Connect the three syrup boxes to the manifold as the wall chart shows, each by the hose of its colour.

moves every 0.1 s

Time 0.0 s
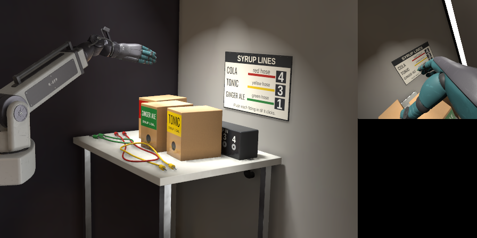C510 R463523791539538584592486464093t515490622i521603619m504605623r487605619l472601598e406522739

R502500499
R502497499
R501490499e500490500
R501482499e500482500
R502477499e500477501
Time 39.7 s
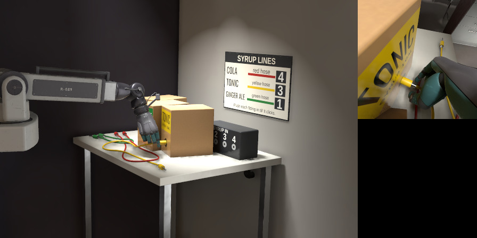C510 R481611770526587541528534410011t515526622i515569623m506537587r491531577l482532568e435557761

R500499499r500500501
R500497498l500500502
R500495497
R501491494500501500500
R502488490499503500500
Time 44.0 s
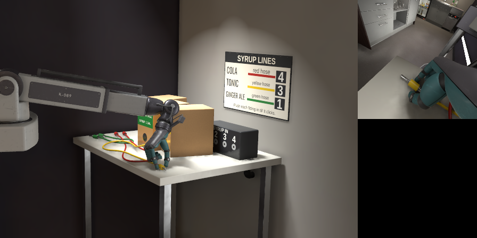C510 R487621714527594480420510440011t515526622i516568623m506537587r491531578l482532570e470569738

hold
hold
R502502499501497500500i499502500
R501500499501494500500
R501501499500493500500i499502500
R501502499500494500500
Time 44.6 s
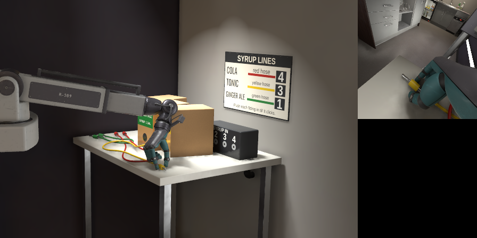C510 R487621714528594482425510435011t515526622i515568623m506537587r491531578l482532570e468569738

R501502499500496500500
hold
hold
Rt500503500i500500501
Rt500505500i500498500
Ri500497500
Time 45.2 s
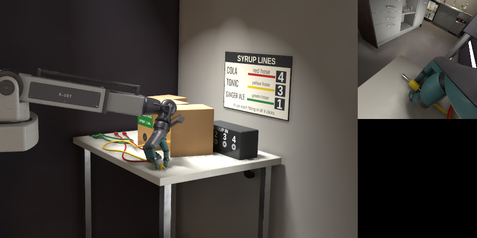C510 R487621714528594483427509432008t515529622i515568623m506537587r491531578l482532570e467569738

Rt500504500i501496500
R501502500t500504500
R501502500t500504500i501495499
Rt500499500i500498500
Rt501507497i501491498m500499498r500500498l501500499
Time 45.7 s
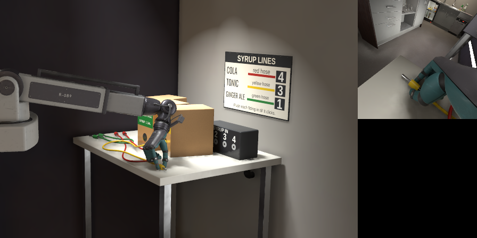C510 R487621714528594483427509432003t515532622i516565623m506537587r491531578l482532570e467569738

Rt502516494i502483496m500498496r500499496l501499496
Rt503522490i504477493m500498496l502499496
R501500500m500498496r500499496l502499496
R501498500t503522491i503478493m500498496r500499496l502500496
R501493499t503514495i499485495m501499496r500499496l501499496
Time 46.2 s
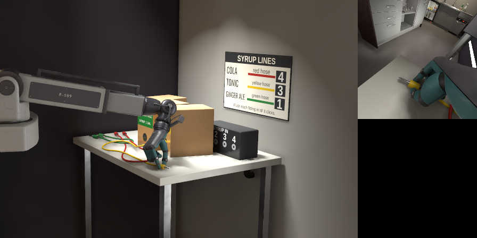C510 R487621714528594483427510432000t513535621i520562623m506534581r492530574l483531564e467569738

R501488499t504509498i497491498m501499496r500499496l501499496
R501485500m500499496r500499496l500499496
R500486500t505510497m500499496r500499496
R501488499m500499496r500499496
R501491499t503511496i501492498m500499496r500499496l500501498
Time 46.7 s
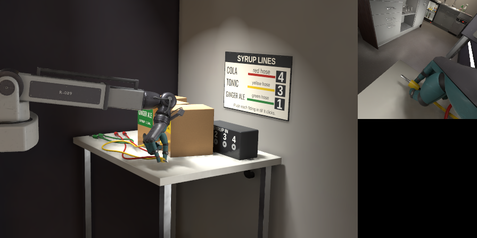C510 R487614714528594483427510432000t516533622i516562622m507532575r492529568l483530559e467562738

R501495500
Rt501511496i501491498m500500497r500500497
hold
hold
Rm500501498r500501498
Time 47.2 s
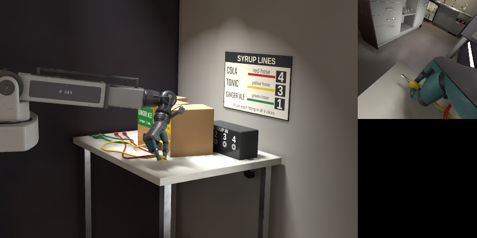C510 R487612714528594483427510432000t516534622i516563622m507532571r492528565l483531557e467561738

R501499500501499499500
R503497501501497499500
R506492504501494498500
R510488508502490497500
R512485510502487497500
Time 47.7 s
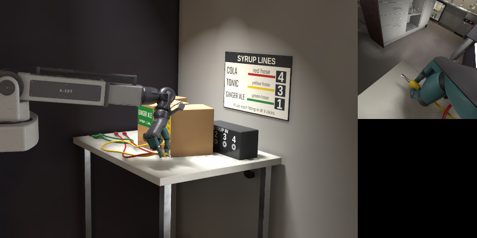C510 R490609717533594488434513426000t515534622i516563622m507533570r492529564l483531557e465558739

R514485511502485496500
R517485513504483496500
R518488514504483496500t502512496i502487497
R518491514504484496500t502514495i502485496
R519493514505483496500t502517494i503483496
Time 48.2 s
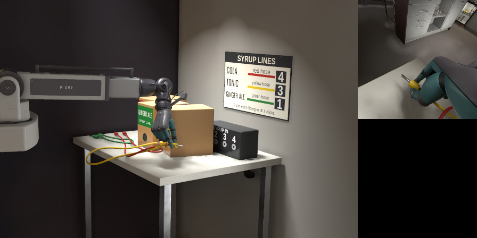C510 R499602725540592505461522411000t515534622i516563622m507533570r492529564l483531557e463551742

R519494514505483497500t502519492i503481494
R519495514505484497500t503521491i503479493
R520497515506484497500t504522490i503478493
R521498515506483497500
R521498515506483498500
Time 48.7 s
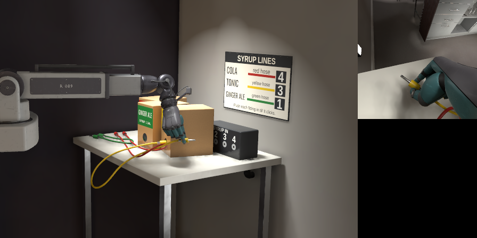C510 R509599734540588526492532406000t515535621i516562622m507533570r492529564l483531557e465548741

R521499515506483498500
R521500515506484499500
R521501515507484499500
R521502514507484500500
R521503514507483500500
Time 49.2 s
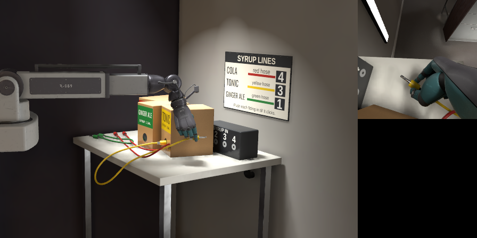C510 R519599742531584545518541411000t515535621i516562622m507533570r492529564l483531557e472547738

R522504515507483500500
R521505515506484501500
R520507515506484502500
R521508514507484502500
R521511514507484502500
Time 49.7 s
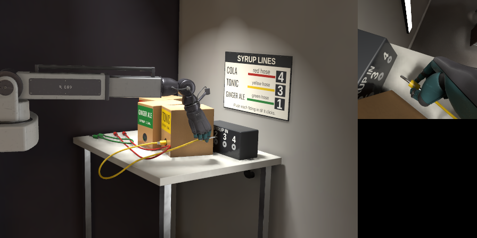C510 R531602753509577563546552428000t515535621i516562622m507533570r492529564l483531557e486550735

R520514513506484503500
R518515512506485503500
R516515511505486503500
R512513508504489503500
R508510505503493502500
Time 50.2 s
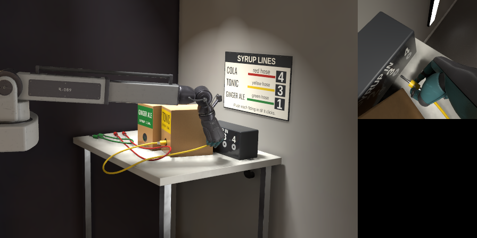C510 R540609760487571569560561448000t515535621i516562622m507533570r492529564l483531557e502557734

R504506502501496501500t504518493i503482495r500500498l501500500
Rt504512496i502489497
Rt503510497i501491498
hold
Rr499500499
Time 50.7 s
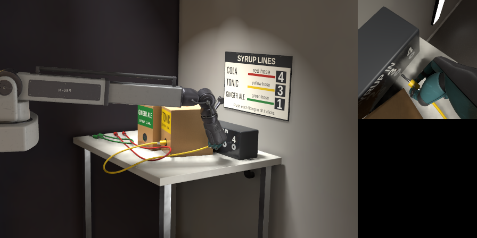C510 R540611761484570569561562451000t516534622i516563622m507533570r493529564l483531556e504559734

R501500500t501510497
hold
hold
R501499500499500501500
R503498502498499503500
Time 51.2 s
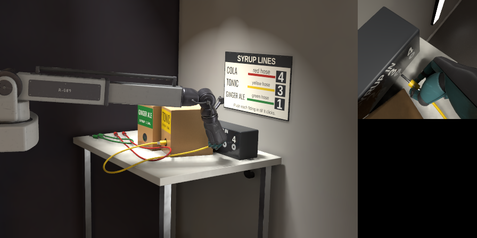C510 R541611761484571569560562450000t516534622i516563622m507533570r492529564l483531556e504558734

R505498504496498504500
R506499505495497505500
R507499504496498504500
R507499504
R505500503
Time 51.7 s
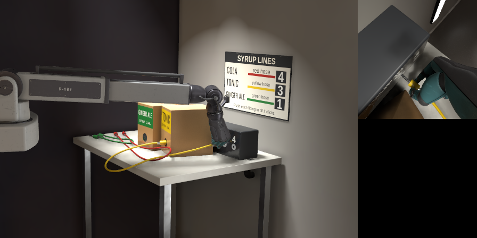C510 R544610763477574564558563448000t516534622i516563622m507533570r492529564l483531556e512556739

R503500502
R502500501
hold
hold
R501500500
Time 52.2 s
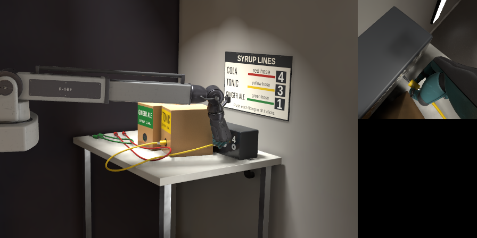C510 R544610764477574564558563448000t516534622i516563622m507533570r492529564l483531556e512556739

R502500501t501513495i502488497l500500501
R503500502
R504500503
R505500503t502515494i503484496
R505500503t503518493i503481495
